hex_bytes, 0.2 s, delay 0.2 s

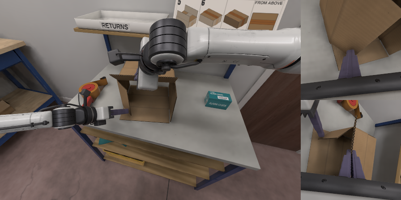R -48 255 373, -30 70 65, 6 -67 74, 3. L -124 453 363, 58 58 57, 80 -52 -29, 0. Base. Head 3 46. Camera 1294, 0 72 70, 100 0 0

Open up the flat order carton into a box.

800800800800800800FF69087F7907800800800FFF800800800800800
